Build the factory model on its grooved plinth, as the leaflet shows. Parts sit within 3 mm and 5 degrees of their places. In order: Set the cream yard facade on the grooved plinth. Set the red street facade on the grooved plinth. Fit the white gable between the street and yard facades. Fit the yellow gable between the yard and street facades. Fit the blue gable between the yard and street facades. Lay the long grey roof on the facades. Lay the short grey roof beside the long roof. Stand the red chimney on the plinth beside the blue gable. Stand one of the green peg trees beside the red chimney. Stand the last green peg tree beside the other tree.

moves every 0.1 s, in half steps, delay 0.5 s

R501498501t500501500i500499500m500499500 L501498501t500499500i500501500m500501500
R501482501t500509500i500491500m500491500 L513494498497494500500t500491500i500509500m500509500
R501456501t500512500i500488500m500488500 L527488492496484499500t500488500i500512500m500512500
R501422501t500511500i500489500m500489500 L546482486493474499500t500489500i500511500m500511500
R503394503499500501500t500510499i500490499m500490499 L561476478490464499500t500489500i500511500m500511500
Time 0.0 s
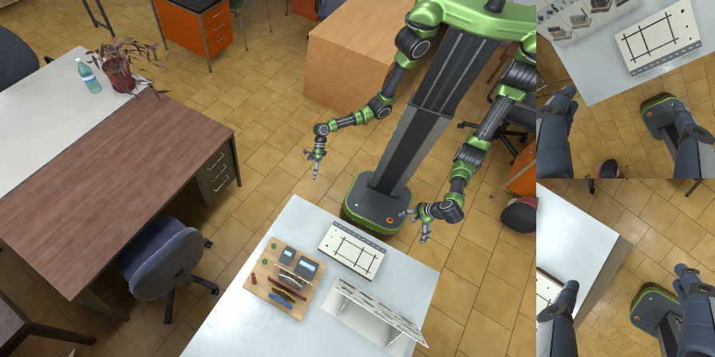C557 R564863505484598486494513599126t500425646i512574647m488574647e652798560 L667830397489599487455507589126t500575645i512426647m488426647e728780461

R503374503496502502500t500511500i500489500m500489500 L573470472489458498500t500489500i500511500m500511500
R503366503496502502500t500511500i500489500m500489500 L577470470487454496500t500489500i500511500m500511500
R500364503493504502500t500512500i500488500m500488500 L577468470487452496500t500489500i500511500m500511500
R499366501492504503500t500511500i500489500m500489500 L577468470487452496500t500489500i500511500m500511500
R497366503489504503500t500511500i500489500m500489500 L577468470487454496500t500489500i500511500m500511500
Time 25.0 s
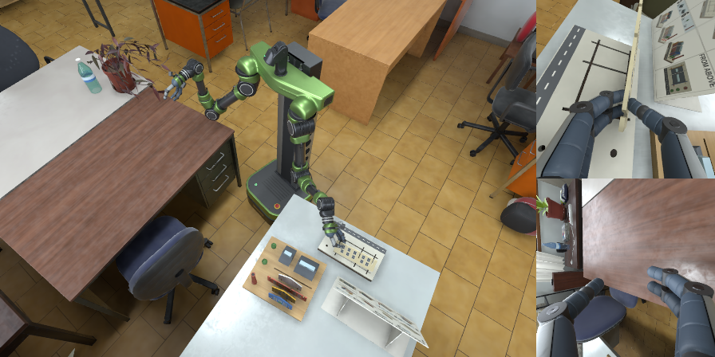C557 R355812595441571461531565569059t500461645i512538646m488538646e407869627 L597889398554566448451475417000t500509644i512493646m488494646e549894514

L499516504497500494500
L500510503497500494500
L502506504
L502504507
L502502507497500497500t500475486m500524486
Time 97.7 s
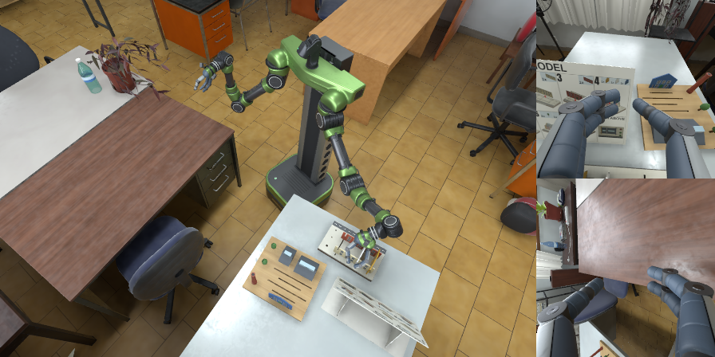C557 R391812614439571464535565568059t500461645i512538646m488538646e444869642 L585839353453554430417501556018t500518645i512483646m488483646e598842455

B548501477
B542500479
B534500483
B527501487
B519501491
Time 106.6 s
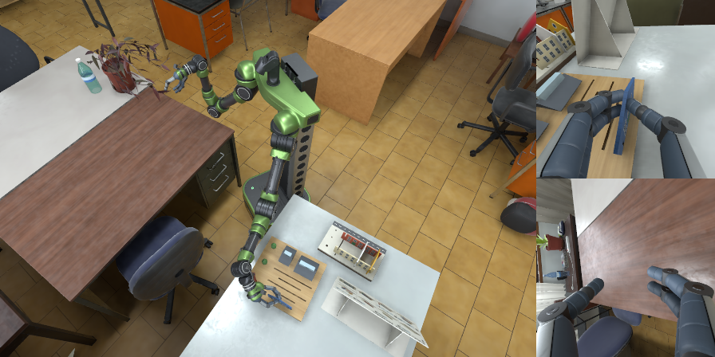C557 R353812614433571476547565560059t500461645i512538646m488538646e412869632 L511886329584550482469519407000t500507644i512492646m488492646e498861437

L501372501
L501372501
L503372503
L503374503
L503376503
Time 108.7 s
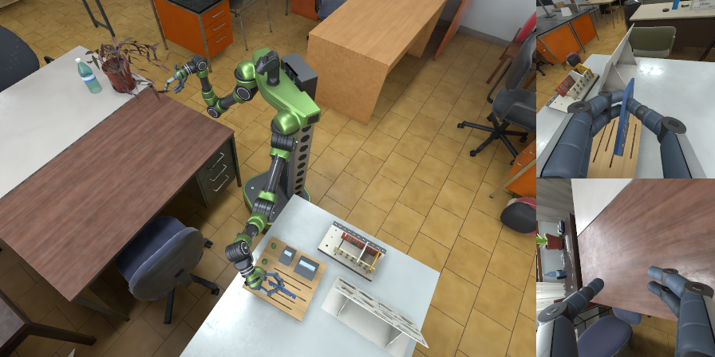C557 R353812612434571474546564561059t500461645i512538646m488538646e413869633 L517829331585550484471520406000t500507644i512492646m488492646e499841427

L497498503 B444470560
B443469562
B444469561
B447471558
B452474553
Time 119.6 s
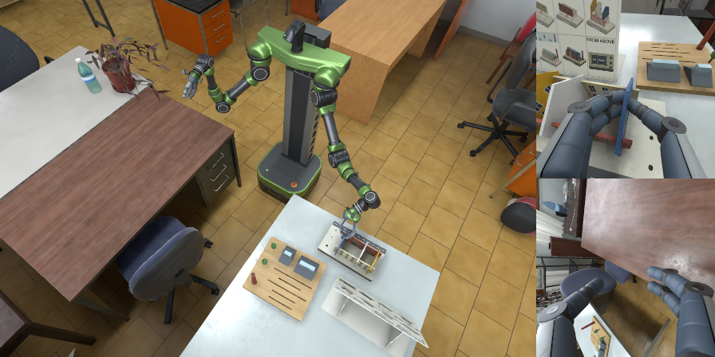C557 R380812599454571446511565575059t500461645i512538646m488538646e422869644 L601881407468551420410508542000t500508644i512493645m488492645e604865524

hold
Lt500478488i500525485m500521488
Lt500489495i500513494m500511495
Lt500501500i500500501m500500501
Lt500502500i500498500m500498500
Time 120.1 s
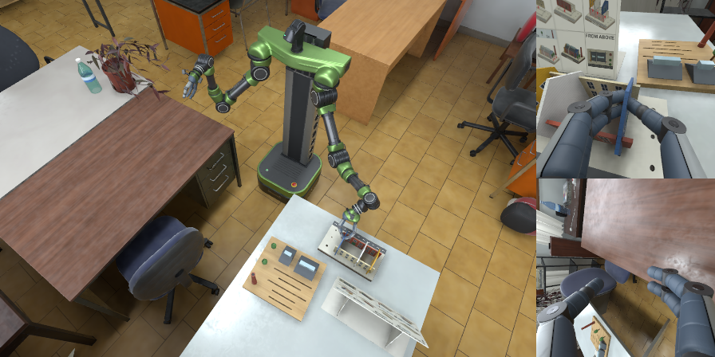C557 R380812599454571446511565575059t500461645i512538646m488538646e422869644 L601884407468551420410508542000t500508644i512493645m488492645e604866524

Lt500502500i500497500m500497500
Lt500503500i500497499m500497499
L501498501t500506500i500494500m500494500
Lt500506500i500494500
hold
Lt500502501
hold
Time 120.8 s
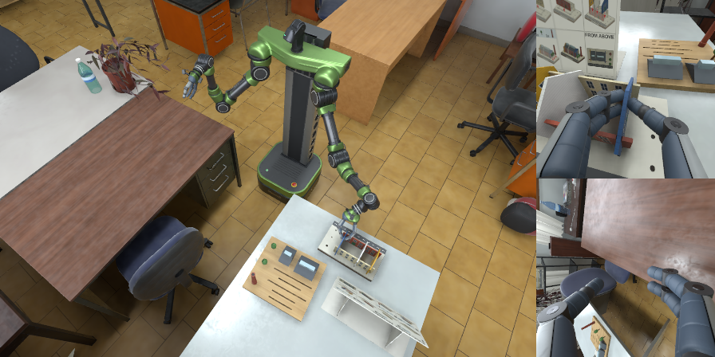C557 R380812599454571446511565575059t500461645i512538646m488538646e422869644 L601884407468551420410508542005t500511645i512490646m488489646e604866524

L502486504i500499501
L503466511m500499501
L505440515
L505418515m500499500
L505410513
L502416507
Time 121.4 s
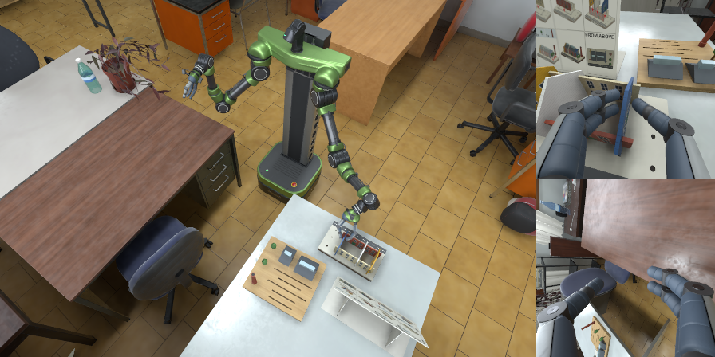C557 R380812599454571446511565575059t500461645i512538646m488538646e422869644 L601884407468551420410508542017t500518646i512484646m488484646e604866524

L502440504
L500466503
hold
hold
hold
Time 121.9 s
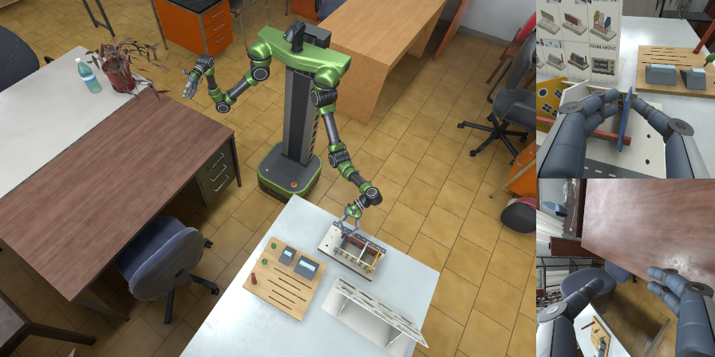C557 R380812599454571446511565575059t500461645i512538646m488538646e422869644 L602870409468551420409508542018t500518646i512483647m488483646e605864523

hold
B504500500
B513500501
B526500501
B538500502
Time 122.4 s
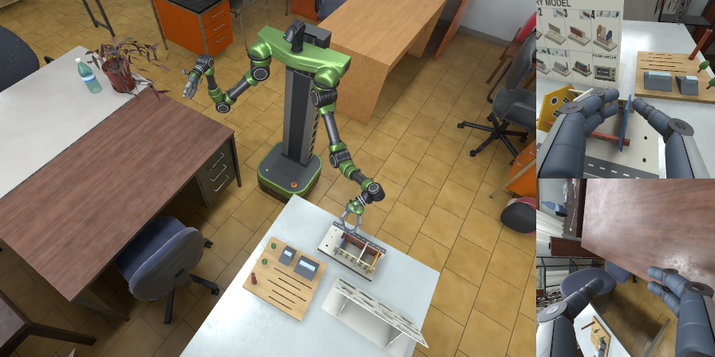C557 R380812599454571446511565575059t500461645i512538646m488538646e422869644 L602865410468551420410508542018t500518646i512483647m488483646e606863522

L496504493 B546500502
B551501503
B552501503
B550500503
B543500502
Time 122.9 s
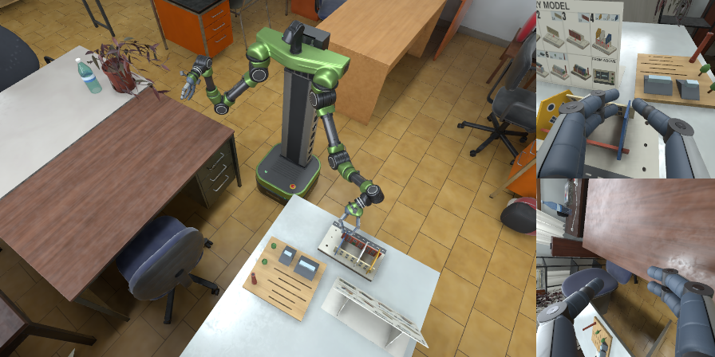C557 R376811593454570446511565575059t500461645i512538646m488538646e419869639 L599864404468551420409508542018t500518646i512483647m488483646e603863518

B534500502
B523500501
B511500501
hold
hold
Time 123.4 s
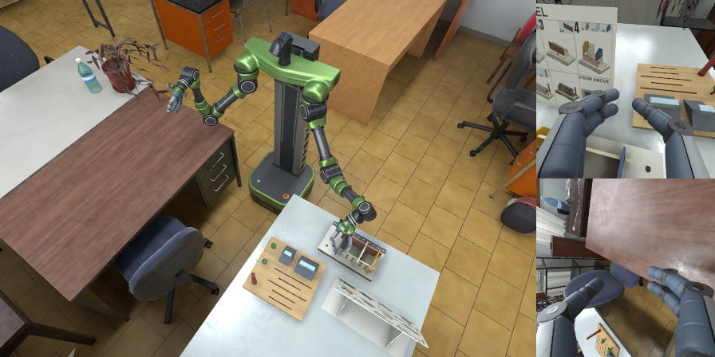C557 R361812567455571446510565576059t500461645i512538646m488538646e404869615 L586865380469551420409508541018t500518646i512483647m488483646e589863495

hold
hold
hold
hold
hold
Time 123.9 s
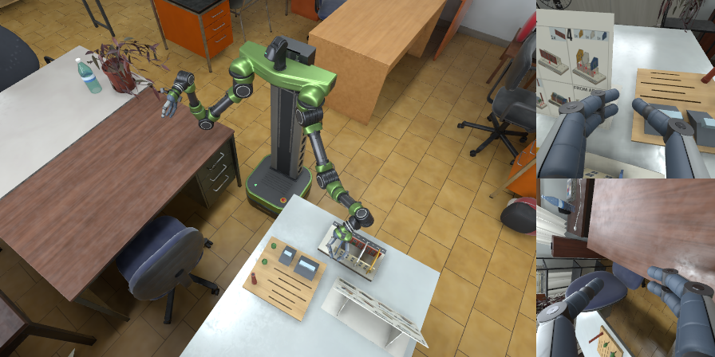C557 R357812561455570445510565575059t500461645i512538646m488538646e398869606 L583864374469551420409508540018t500518646i512483647m488483646e584863487

hold
hold
hold
hold
L492502503501490501500t500507500i500494500m500494500
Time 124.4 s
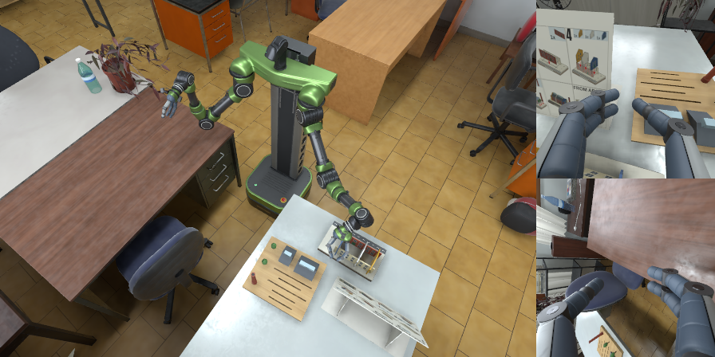C557 R357812560455571445510565576059t500461645i512538646m488538646e398869606 L582865374469551420409508540018t500518646i512483647m488483646e584863487

L483508503506480503500t500508500i500492500m500492500
L472516504510468504500t500507500
L466520504513462507500
L461522504513456507500
L459524506513454507500
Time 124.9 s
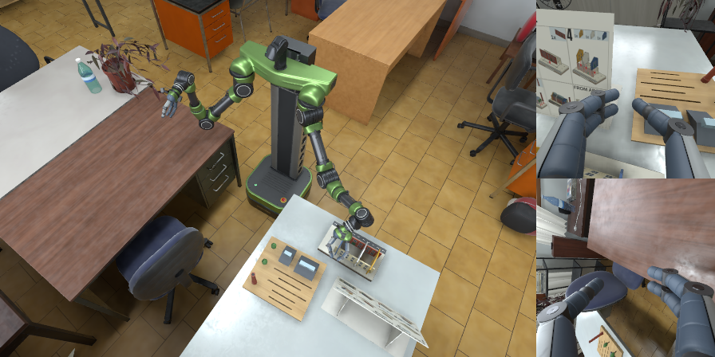C557 R357812560455571445510565576059t500461645i512538646m488538646e398869606 L582865374470551420408508539020t500519646i512482647m488482646e584864487

L458524504513454507500
L458524504514454508500
L459522503514454508500
L460522501513454507500
L460524501514454505500
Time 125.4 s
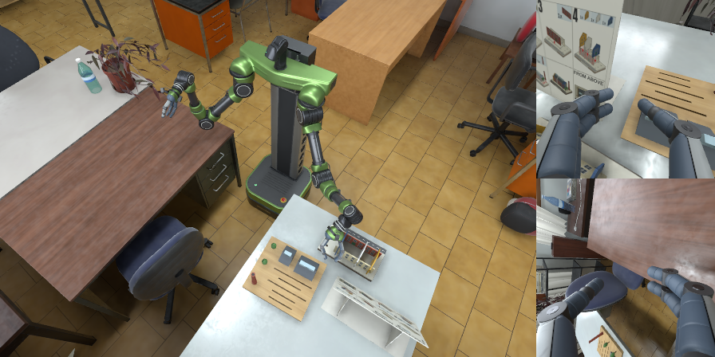C557 R357812560455571446510565576059t500461645i512538646m488538646e398869606 L576869374487557419401502517034t500526646i512475647m488475646e577870491

L460524501514454505500
L459524503514454508500
L459524503513452507500
L460524501513452507500
L460524501514454505500
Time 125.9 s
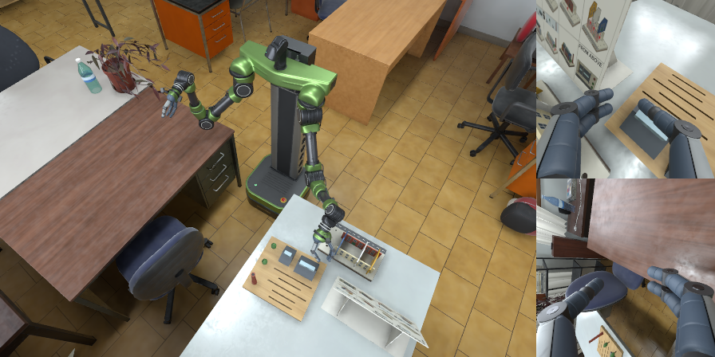C557 R357812560455571445510565576059t500461645i512538646m488538646e398869606 L568875374513566426402497480034t500526646i512475647m488475646e565876496

L462524500516454506500
L462522500514454508500
L462522500513454507500
L463524501513454507500
L462524500514454505500
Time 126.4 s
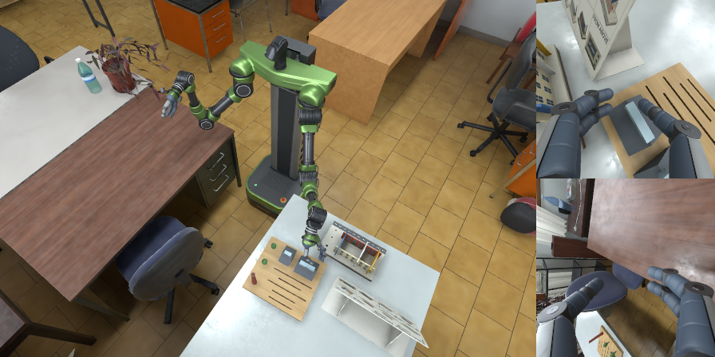C557 R357812560455571445510565576059t500461645i512538646m488538646e398869606 L559881375533574442415497448034t500526646i512475647m488475646e556876495

L463524501514456505500
L469518501512462505500
L476514502509470505500
L486508501506480503500
hold
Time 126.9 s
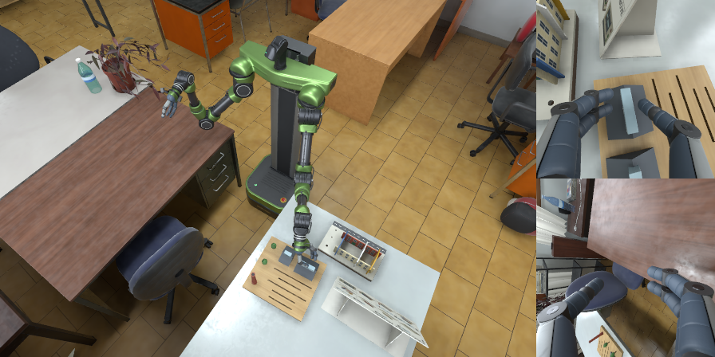C557 R357812560455571445510565575059t500461645i512538646m488538646e398869606 L552886375544581461434499425034t500526646i512475647m488475646e550873491

L499500501
hold
hold
hold
hold
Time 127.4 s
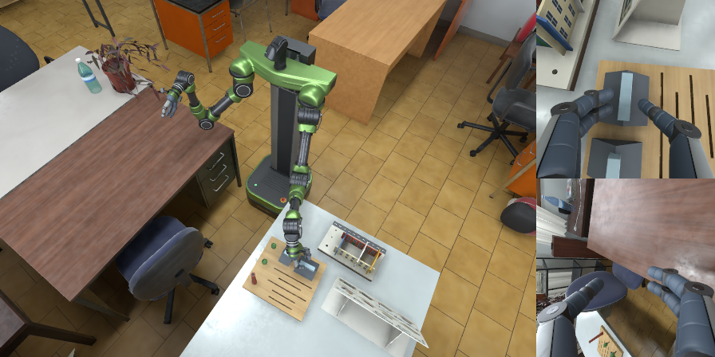C557 R356812560455571445510565575059t500461645i512538646m488538646e398869606 L547889375549585478453504412034t500526646i512475647m488475646e544866485

L503500500
hold
hold
L501500501
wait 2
L507512498499500501500
L514524497
L518534495
L520538494
L515536495
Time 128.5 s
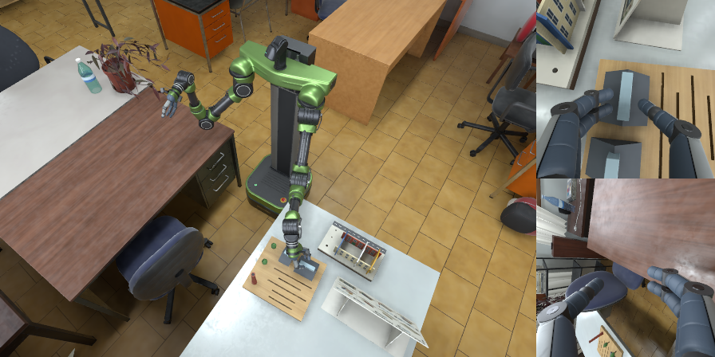C557 R357812560455571445510565575059t500461645i512538646m488538646e398869606 L547890375549585478454504411034t500526646i512475647m488475646e544866485

L513532498
L507522501
hold
hold
hold
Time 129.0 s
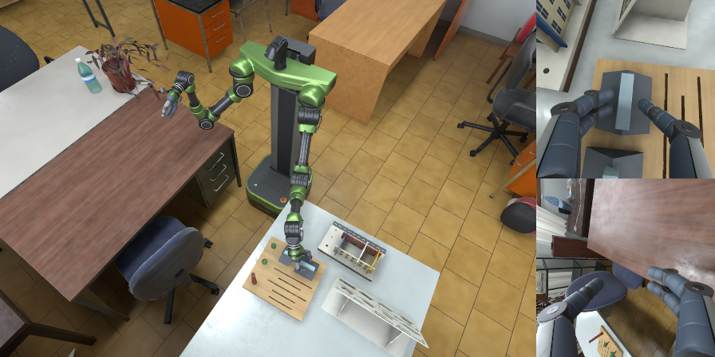C557 R357812560455571445510565575059t500461645i512538646m488538646e398869606 L550896374549585478454504411034t500526646i512475647m488475646e545867485

hold
Lt500494499i500506499m500505500
hold
Lt500494500i500506500
Lt500496500i500505500m500505500
Lt500496500i500504500m500505500
Lt500498500i500505500m500505500
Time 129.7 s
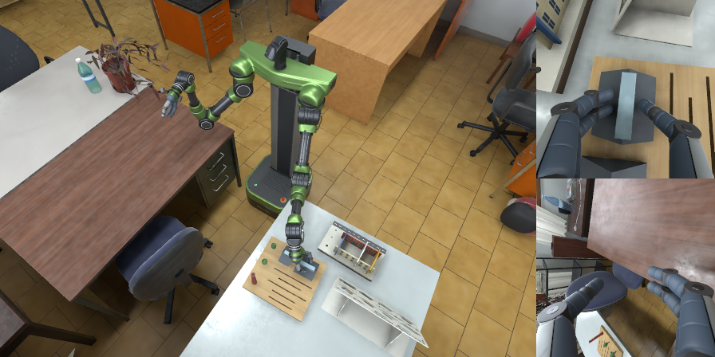C557 R357812560455571445510565575059t500461645i512538646m488538646e398869606 L551899374548585478454503411034t500526646i512475647m488475646e546867486

Lt500501500i500505500m500506500
Li500505500
Li500499500m500507500
Lt500499500i500499500m500507499
Lm500508499
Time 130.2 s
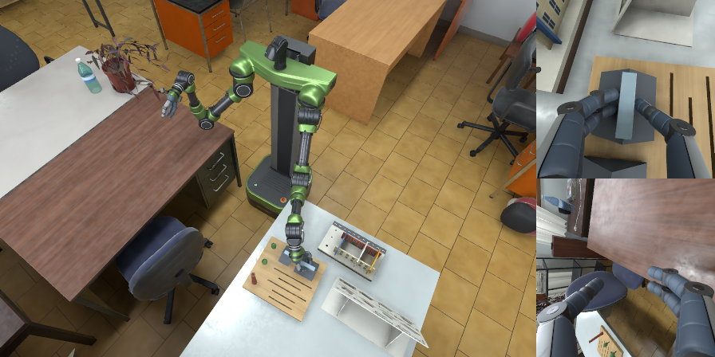C557 R357812560455571445510565575059t500461645i512538646m488538646e398869606 L551899374548585478454503411020t500519646i512483646m488480647e546867486

Lm500509499
Lt500492497i500505498m500508497
Lt500492497
L501494499
L503478500m500508497
L510458504t500493498i500504499m500508497
L524440509t500493498i500507498
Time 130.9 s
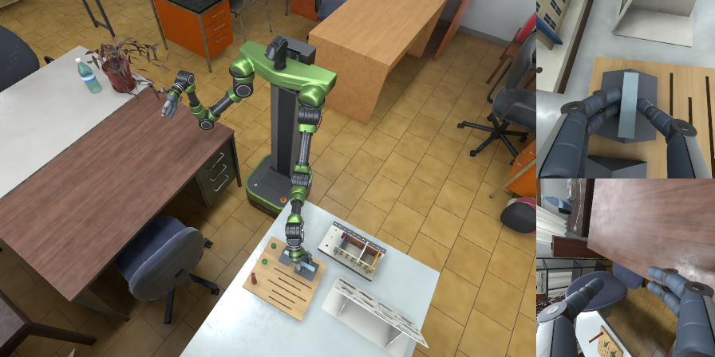C557 R356812560455571445510565575059t500461645i512538646m488538646e398869606 L551899374549585478454504411021t500522646i512485647m488484649e546867486

L546432518t500492497
L572430529500502497500t500491497i500508497m500506498
L592434536501502496500t500490497i500509497m500507498
L603436542500502494500i500510496m500508497
L606436541500502494500t500489496
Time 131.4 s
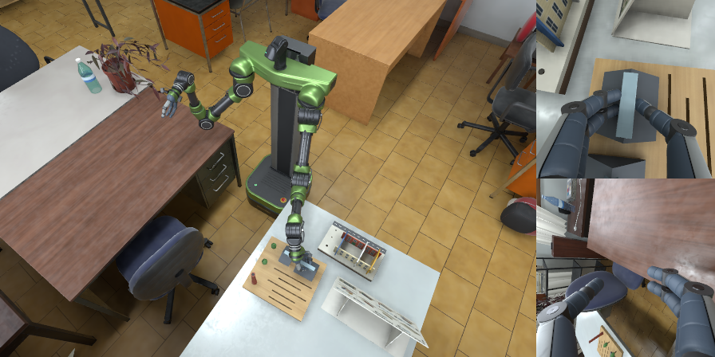C557 R356812560455571445510565576059t500461645i512538646m488538646e398869606 L551896374548585478454504411017t500520645i512486646m488486647e546867485

L608438543500502494500t500488496i500511496m500509497
L606438541501502496500t500487495i500512495
L606438541501502496500m500510496
L608438543500502494500t500486495i500513495m500511496
L608440543500502494500
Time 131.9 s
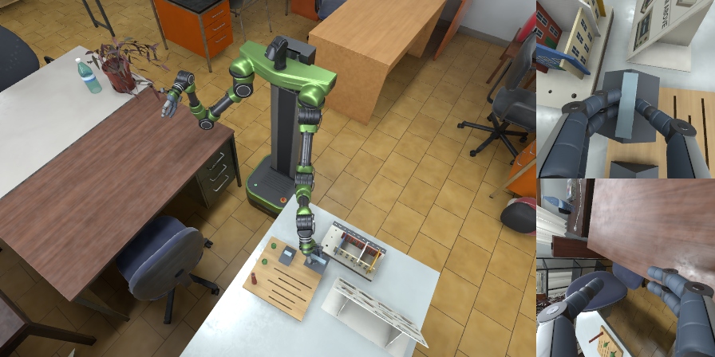C557 R357812560455571445510565575059t500461645i512538646m488538646e398869606 L567881380550584477453504412016t500519645i512487646m488486647e554870487

L611448543500502494500t500485494i500515494m500512495
L611460543500502494500
L598482539500502494500t500483493i500516493m500513495
L570510530
L543522518t500482492i500517492m500514494
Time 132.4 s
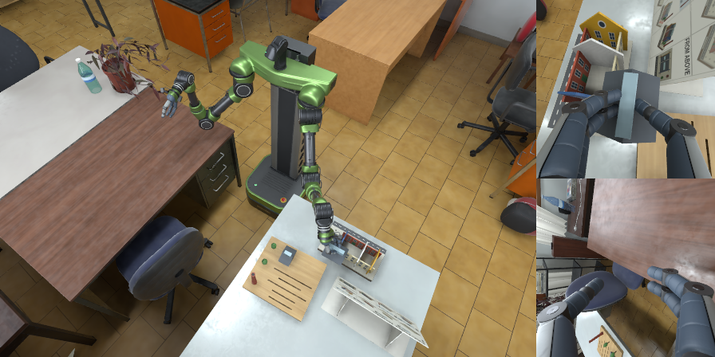C557 R357812560455571445510565575059t500461645i512538646m488538646e398869606 L590869389552582476451506413015t500519645i512487646m488487647e564870489

hold
Lt500480491i500519491m500516493
hold
hold
L500500503501498499500t500479491i500521490m500517493
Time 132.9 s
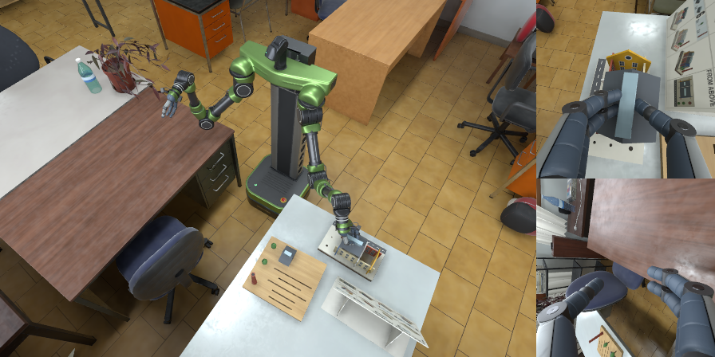C557 R357812560455571445510565575059t500461645i512538646m488538646e398869606 L609864396555580475450508414015t500518645i512487646m488487647e572872492

L499502504504498493500t500478490i500521489m500518492
L496504507505496488500
L496508507t500476489i500522489m500519492
L497510506501498493500i500523488m500520491
L500512503t500475488i500524488
L500512503
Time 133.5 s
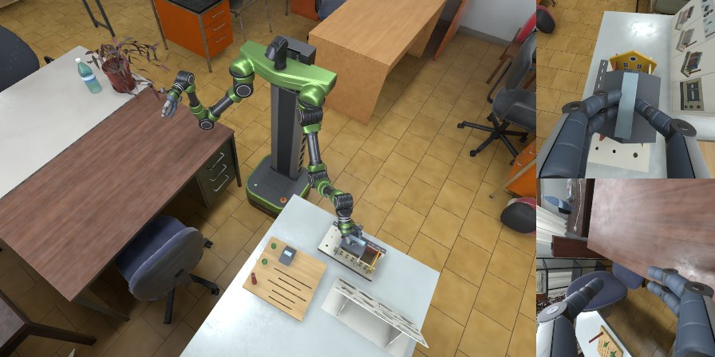C557 R357812560455571445510565576059t500461645i512538646m488538646e398869606 L611866397555580476450508414014t500518644i512487646m488487647e572872492

L496508504500500500500t500474487i500525487m500521490
L492504509
L489502509t500472486i500526486m500522490
L493502507501500501500
L496504504502500504500
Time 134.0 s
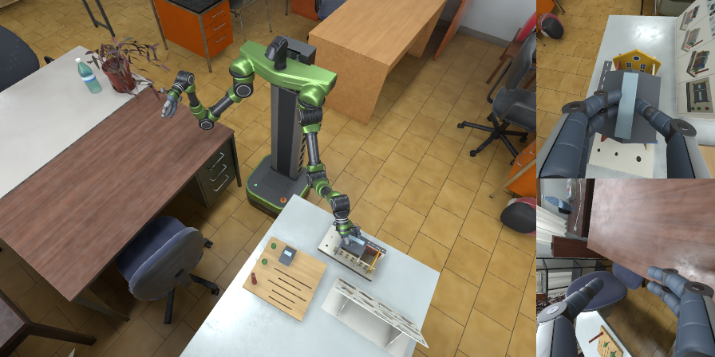C557 R357812560455571445510565576059t500461645i512538646m488538646e398869606 L610868397560577479453513413014t500518644i512487646m488487647e570873493

L501508501504500507500
L503510500506500508500
L504510498507500510500
L504510498506500511500
L506510500505500510500
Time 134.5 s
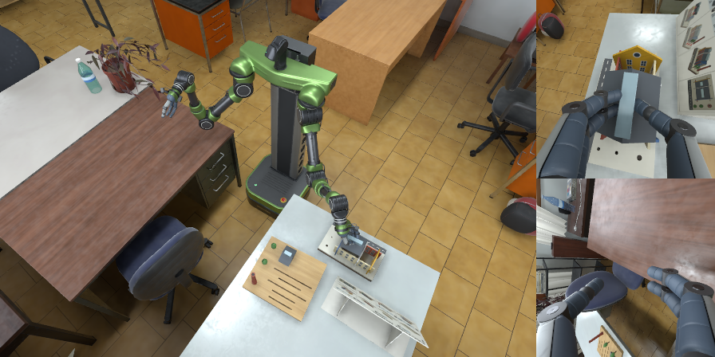C557 R357812560455571445510565576059t500461645i512538646m488538646e398869606 L609870398560577479453513413014t500518644i512487646m488487647e569874494

L506512500504500507500
L506510500503500506500
L503510500503500506500
L503510500
L503512500t500473486i500527485
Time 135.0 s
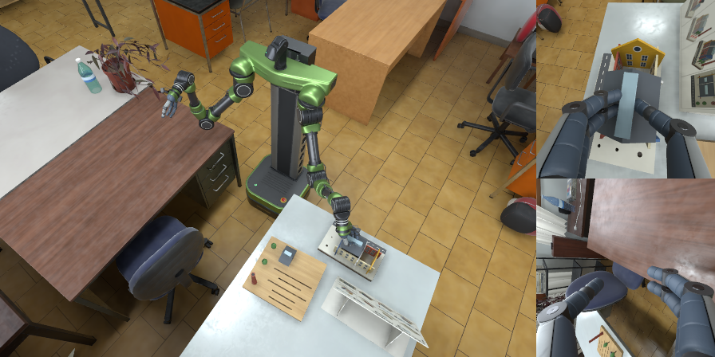C557 R357812560455571445510565576059t500461645i512538646m488538646e398869606 L610872398555581482452514413014t500518644i512487646m488487647e571873493

L503512500
L504512501
L504512501
L501514501
L501514501
